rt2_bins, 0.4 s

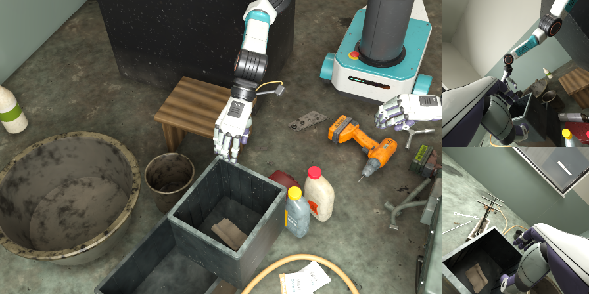R 913 -192 557, 16 0 -99, 99 0 16, 65, tips 15 7 122, 21 87 123, 4 87 123, -12 88 120, -28 88 105. L 704 141 586, 16 -50 -85, -26 81 -53, 50, tips 15 -15 122, 21 -80 123, 4 -80 123, -13 -80 120, -28 -82 106. Camera 1650 192 1583, -55 -32 -77, -43 90 -7

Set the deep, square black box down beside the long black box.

0 127 128 126 128 128 128 77 128 128 128 128 128 128 128 128 128 128 128 128 128 128 128 128 128 128 128 128 128 118 128 128 128 128 128 128 128 128 128 128 128 128 128 128 128
